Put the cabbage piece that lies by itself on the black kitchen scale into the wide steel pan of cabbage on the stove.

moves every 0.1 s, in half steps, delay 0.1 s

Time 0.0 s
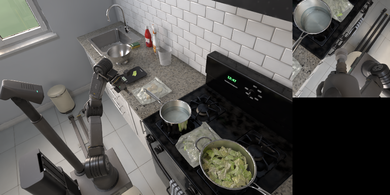C545 R459663422558576472482478404040e391703440

hold
B500503500
B500510500
B500520500
B500531500
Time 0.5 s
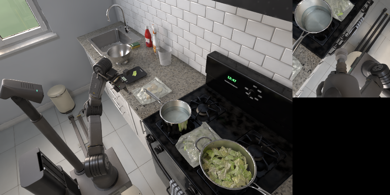C545 R457663426558576472482478404040e388703444

B500540500
B499548500
B499554500
B500559500
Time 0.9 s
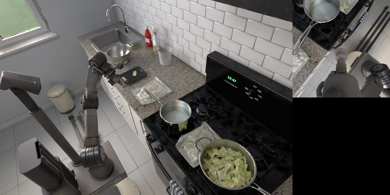C545 R446663443558576472482478404040e377703462

B500562500
B500565501
B500566501
B500565500
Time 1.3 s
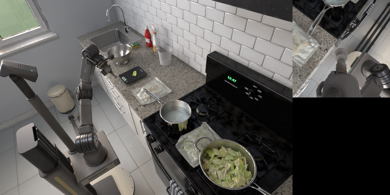C545 R430663468558576472482478404040e362703486

B499562500
B499558500
B500552500
B500546500
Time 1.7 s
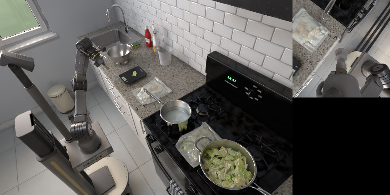C545 R416663491558576472482478404040e347703508

B500538500
B500529500
B500520500
B500510500
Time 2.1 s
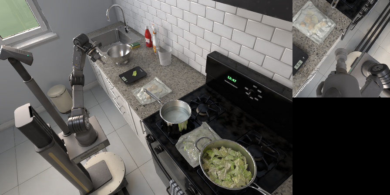C545 R409663502558576472482478404040e340703520

hold
hold
hold
hold
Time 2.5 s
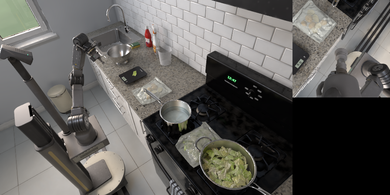C545 R409663502558576472482478404040e340703521

hold
R501502504500496500500
R504506509502492499500e479494494
R506510514504488499500e465492490
R507514519505482497500e469496493
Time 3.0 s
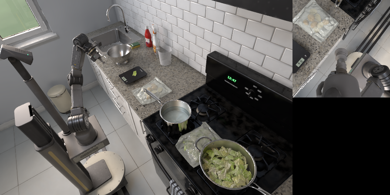C545 R409664504560577476488479403040e336702520

R511518528507476498500
R513522535509472496500
R514524537509468496500
R514524539509466496500
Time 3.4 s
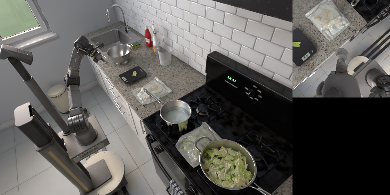C545 R412669512565576494508485401040e330703519

R514524537509466496500
R514526537511466497500
R516526540512466495500e481502494
R516526540510466495500e485500496
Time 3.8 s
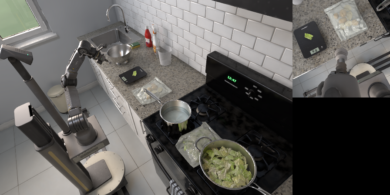C545 R415675520565574518534493406040e324703517

R516526540509466496500e484494491
R514526537511466497500e486490490
R514526537511466497500e489488488
R514526537509466496500e493486490
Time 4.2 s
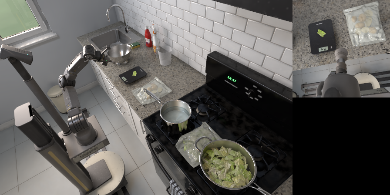C545 R419681529559570540557498418040e321701515

R514528537509466496500e496486491
R516530540509466496500e503484490
R519538549501466498500e516486496
R523546559490468499500e528490504
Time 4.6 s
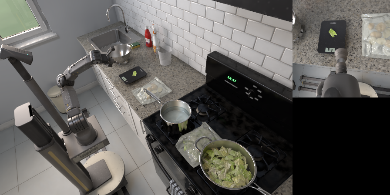C545 R423688539548567557577500436040e323697513

R525554564483472501500e536498512
R525556565479472502500e543504517
R525560564477472502500e545510517
R524564561477474502500e544514519
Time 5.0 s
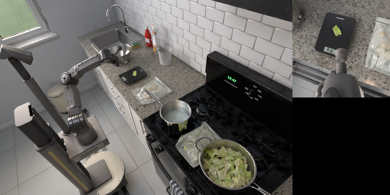C545 R428701553534576555589492455040e332698517

R523566559477474502500e546522522
R522570554477474502500
R520570547477476500500
R516566540479478500500
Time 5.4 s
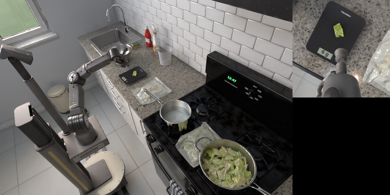C545 R433716566524586545596487475040e342703521

R514558531483480501500
R512548524487484501500
R506534514491490502500
R504522509494492500500e513514506
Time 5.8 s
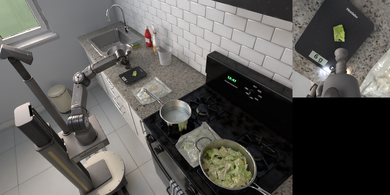C545 R436727571518591538598486489040e349707523

Re507514506
R499502502
hold
hold
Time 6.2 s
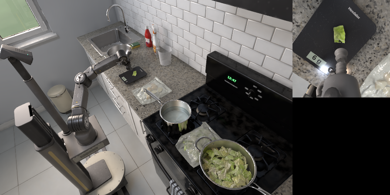C545 R436728572517591537598485491040e349709524

R501508502500500500460
R502516507
R502528513
R503538518e499506502
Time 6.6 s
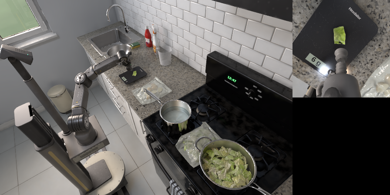C545 R436732573517591537598485491040e349711525

R505544518e500500500
R505544518499502498500e499504502
R506538516
R504530514500500500500
